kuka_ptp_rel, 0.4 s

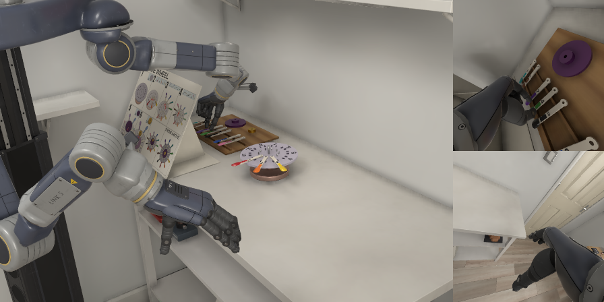R joints 2 43 -9 87 31 -92 -19, 568 -68 1009, 1 13 -99, 77 63 9, 96, tips 15 -12 123, 21 106 124, 4 106 125, -13 107 122, -28 104 102. L joints 64 75 107 49 45 58 -123, -38 697 844, -13 -32 -94, 92 -38 0, 6, tips 15 -32 124, 16 -62 126, 6 -44 74, -10 -40 66, -21 -39 60. Torso joints 615. Base. Camera 1067 -600 1496, -57 71 -41, 80 60 -7

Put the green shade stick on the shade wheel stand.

L: PTP_REL {A1 0.50, A2 -1.40, A3 -0.07, A4 -1.73, A5 0.00, A6 0.36, A7 1.77}
L: GRIP(6.4)
